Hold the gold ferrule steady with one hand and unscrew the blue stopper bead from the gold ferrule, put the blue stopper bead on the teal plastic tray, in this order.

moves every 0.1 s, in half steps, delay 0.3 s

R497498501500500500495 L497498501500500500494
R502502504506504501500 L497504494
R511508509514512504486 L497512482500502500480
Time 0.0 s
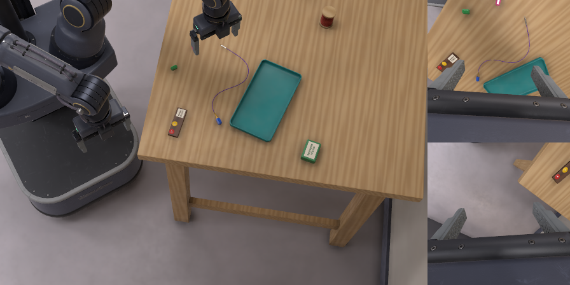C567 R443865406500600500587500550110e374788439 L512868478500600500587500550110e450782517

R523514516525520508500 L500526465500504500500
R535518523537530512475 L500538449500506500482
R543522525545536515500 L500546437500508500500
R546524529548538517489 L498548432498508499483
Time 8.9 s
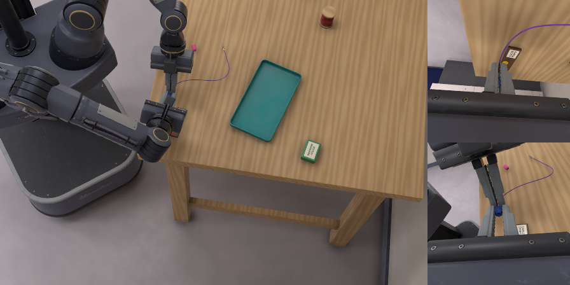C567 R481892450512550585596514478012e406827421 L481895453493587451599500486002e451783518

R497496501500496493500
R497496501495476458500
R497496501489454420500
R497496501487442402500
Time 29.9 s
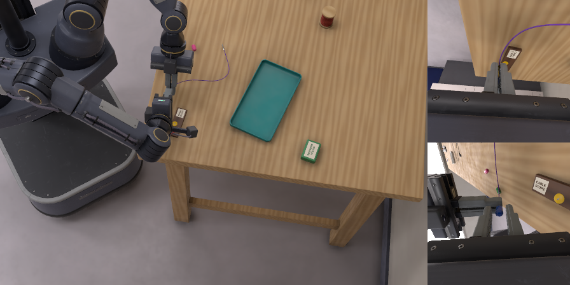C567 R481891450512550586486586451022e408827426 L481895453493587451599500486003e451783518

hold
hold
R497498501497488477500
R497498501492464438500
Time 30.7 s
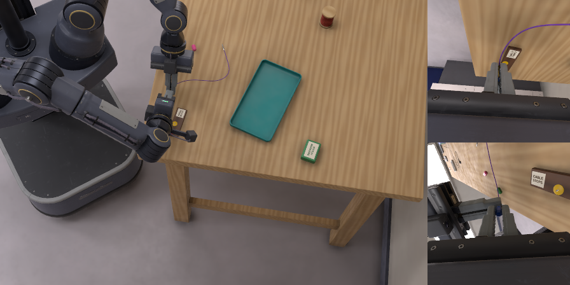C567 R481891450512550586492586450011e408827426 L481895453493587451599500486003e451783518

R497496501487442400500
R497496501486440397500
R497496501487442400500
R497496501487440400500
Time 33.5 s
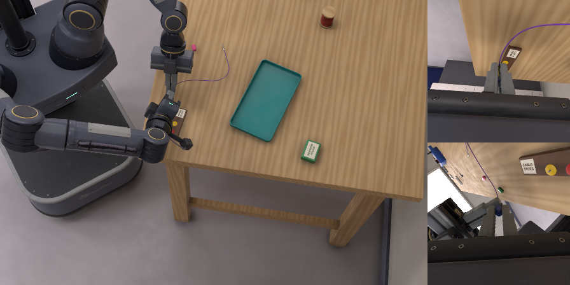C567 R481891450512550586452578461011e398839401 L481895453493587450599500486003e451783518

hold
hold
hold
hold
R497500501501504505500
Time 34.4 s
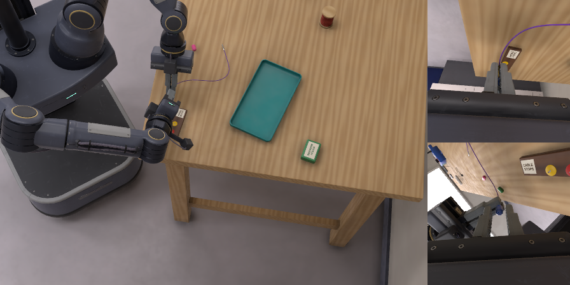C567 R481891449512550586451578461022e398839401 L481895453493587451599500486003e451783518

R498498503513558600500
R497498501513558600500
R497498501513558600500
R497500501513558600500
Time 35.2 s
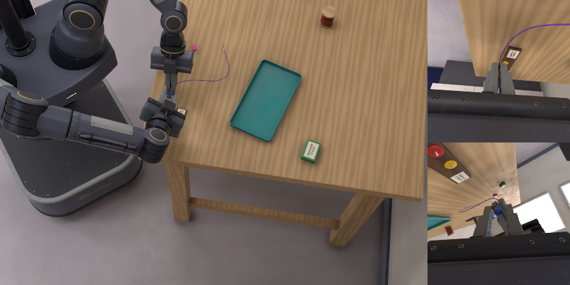C567 R481891450512550586418456537022e401833408 L481895453493587451599500486003e451783518

R497500501514558599500
R497500501514558599500
R499500502513558600500
R497498501513558600500
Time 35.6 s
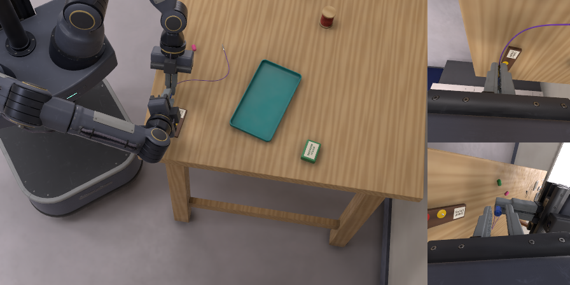C567 R481891450512550586490415551022e403830412 L481895453493587451599500486003e451783518

R496498502513558600500
R497498501514558599500
R497500501515560601500
R497500501513558600500
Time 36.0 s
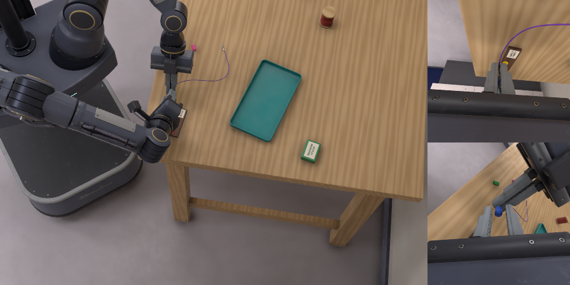C567 R481891450512550586569434529022e404828416 L481895453493587451599500486003e451783518

R497500501515560601500
R498498503515560601500e510498522
R498498503514558599500
R499498502513558600500
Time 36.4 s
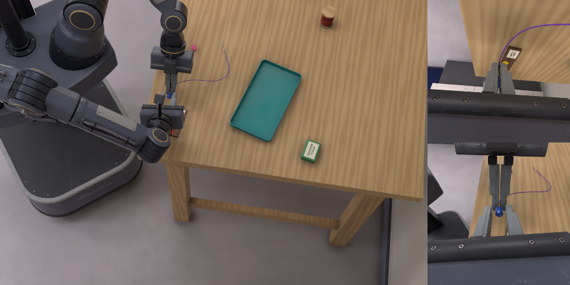C567 R481891450512550586599500486022e406828420 L481895453493587451599500486003e451783518

R497498501513558598500
R497498501513558598500
R497498501515560601500
R497500501513554593478
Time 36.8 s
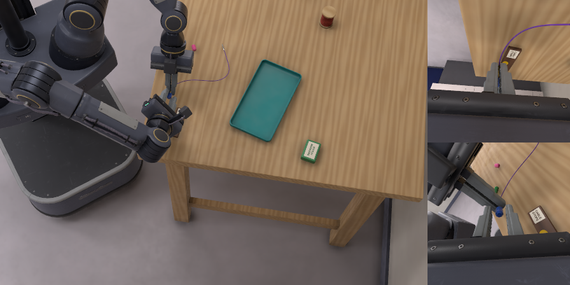C567 R481891450512550586557567453022e407827424 L481895453493587451599500486003e451783518

R497498501508534558500
R497498501502512520500
hold
R497498501500500500500
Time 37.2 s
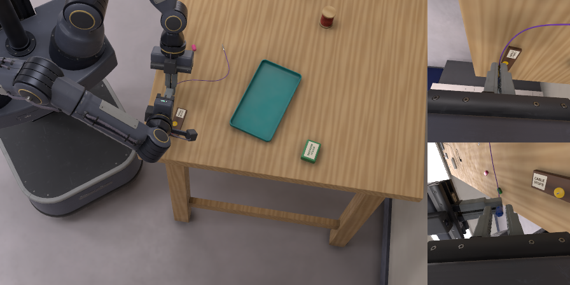C567 R481891450512550586477585453022e408827426 L481895453493587451599500486003e451783518

hold
R497498501500496493500
R497498501495476458500
R497498501489454420500
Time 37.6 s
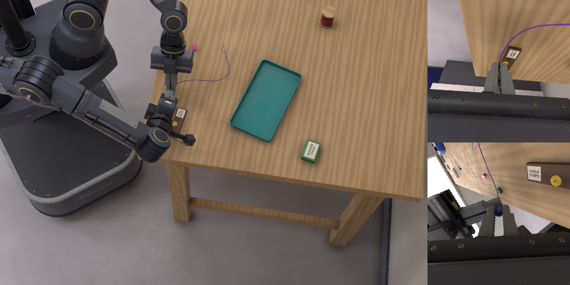C567 R481891450512550586467583456012e408827427 L481895453493587451599500486003e451783518

R497498501487442402500e498504492
R497498501487442400500
R499498502486442401500
R497496501487442400500
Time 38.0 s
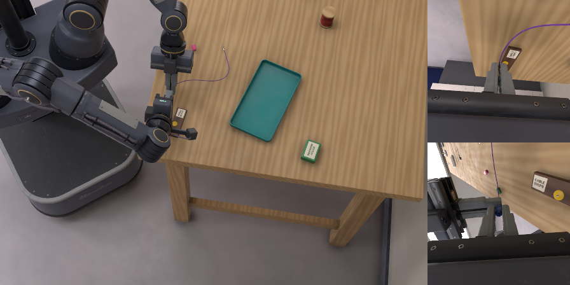C567 R481891450512550586501586449011e408827425 L481895453493587451599500486003e451783518

R497496501487442400500
R497496501486440397500
R497496501487442400500
R497498501488442401500
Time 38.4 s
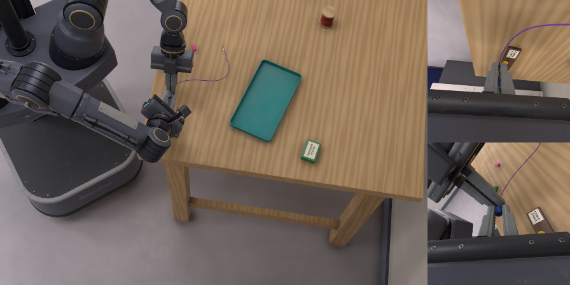C567 R481891450512550586576551460011e407827423 L481895453493587450599500486003e451783518

R497498501487440400500
R497496501486442401500e497506489
R497496501485440399500
R497496501487440400500
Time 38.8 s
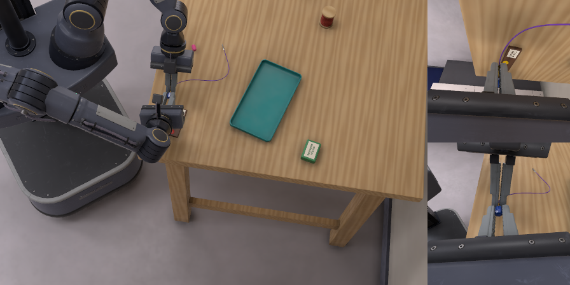C567 R481891450512550586597477499011e405828418 L481895453493587450599500486003e451783518

R496496500488440398500
R496498500488442398500
R496496500487442400500
R496498500487440400500
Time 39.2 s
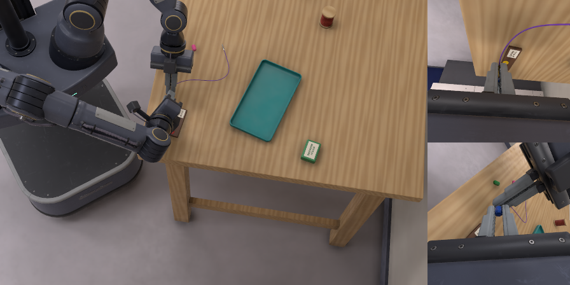C567 R481891450512551585549422539011e404829416 L481895453493587450599500486003e451783518

R497498501485440399500
R497498498486442401500
R497496498487442400500e495510485
R497498498488442401500
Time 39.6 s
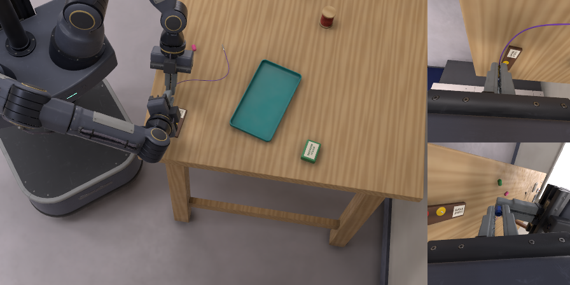C567 R481891450512550586464422551011e402831411 L481895453493587451599500486003e451783518

R497496498486442401500
R497496498486442401500
R497496498488442398500
R497498498488442398500
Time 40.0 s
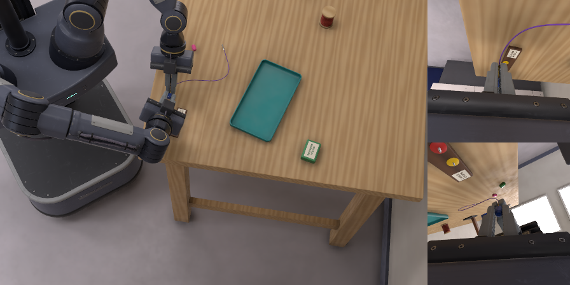C567 R481891450512550586406478526011e401833407 L481895453493587451599500486003e451783518

R497498498487442400500
R497496498487446407500
R498496499492466442500
R498496499498488480500
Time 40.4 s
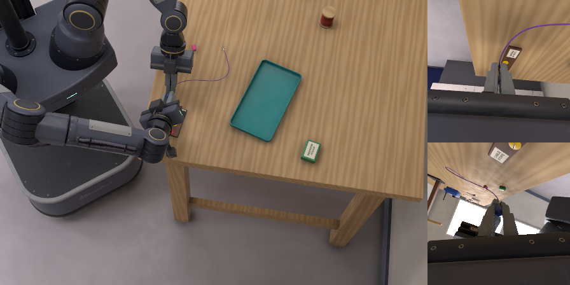C567 R481891450512550586415550483011e399837403 L481895453493587451599500486003e451783518

hold
hold
R497496498500500500511
hold
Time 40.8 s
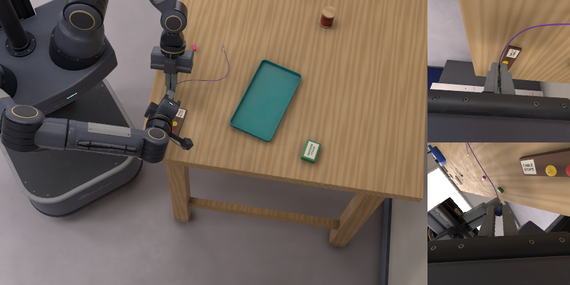C567 R481891450512550586452578460011e398839401 L481895453493587450599500486003e451783518

hold
hold
R497500501503504506500
R496500502506524541500
R497500501510546578500
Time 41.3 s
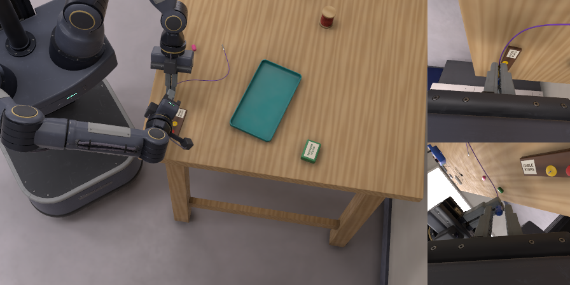C567 R481891449512551585452578460022e398839401 L481895453493587451599500486003e451783518

R498498503513558598500
R499498502515560601500
R497498501514558599500
R497500501513558600500
